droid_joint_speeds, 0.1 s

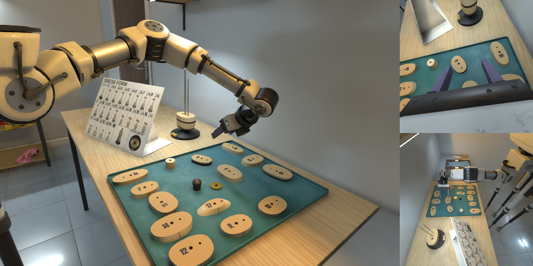R joints -25 107 119 88 -83 -103 34, 793 44 141, 1 75 -67, 100 -2 0, 68. Torso joints 676. Base. Camera 280 -532 447, 54 76 -37, 82 -57 2

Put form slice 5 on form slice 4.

[0.41, -0.30, 0.06, -0.25, 0.02, -0.20, -0.26, 0.22, 0.000, 0.000, 0.000, 0.00]
